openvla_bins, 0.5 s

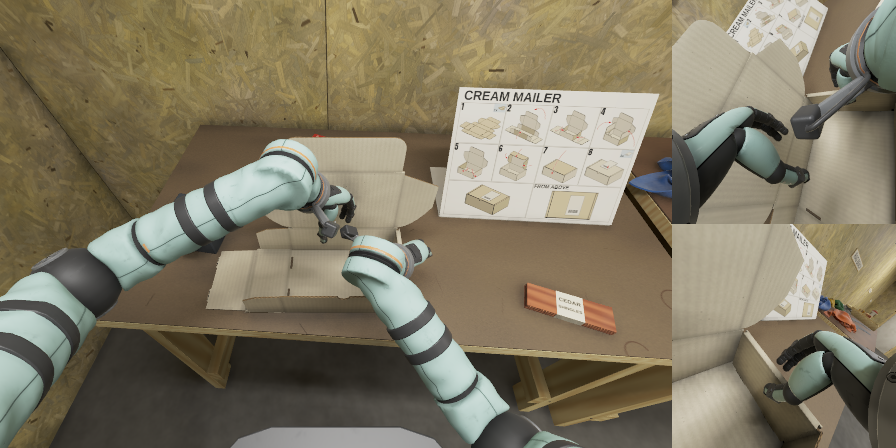R 134 75 627, 0 37 93, 91 -39 16, 31, tips 13 17 104, 18 61 105, 3 61 105. L -1 6 589, -3 67 74, -61 58 -54, 55, tips 13 -6 105, 18 -73 105, 3 -73 105. Base. Head 0 45. Camera 1392, 0 -63 -77

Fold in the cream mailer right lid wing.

157 90 111 148 43 92 61 127 133 128 128 124 128 128 124 128 112 185 180 139 123 104 173 128 128 128 128 128 128 128 128 128 128 128 128 128 128
